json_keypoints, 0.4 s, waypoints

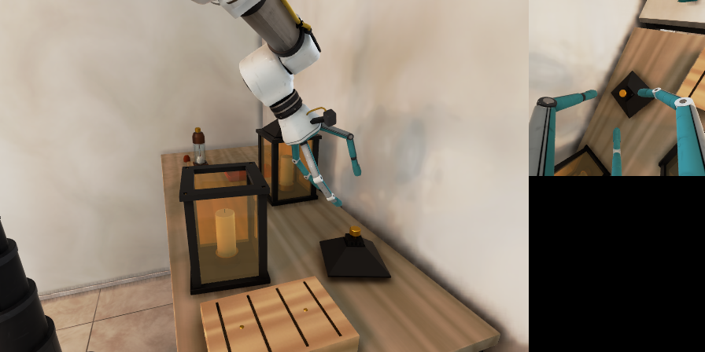R 717 -263 987, 54 -13 -83, -81 18 -56, 93, tips 0 -50 200, 46 26 200, -48 27 200. Camera 295 -761 1250, 41 84 -35, 90 -44 -1
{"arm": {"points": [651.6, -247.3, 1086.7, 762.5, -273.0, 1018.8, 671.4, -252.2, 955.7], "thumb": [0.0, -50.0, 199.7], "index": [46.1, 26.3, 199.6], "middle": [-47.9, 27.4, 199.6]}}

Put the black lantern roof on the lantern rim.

{"arm": {"points": [675.7, -256.7, 1034.0, 775.5, -279.3, 960.2, 713.8, -265.5, 914.0], "thumb": [0.0, -36.9, 199.7], "index": [28.6, 16.4, 199.7], "middle": [-30.3, 17.5, 199.7]}}
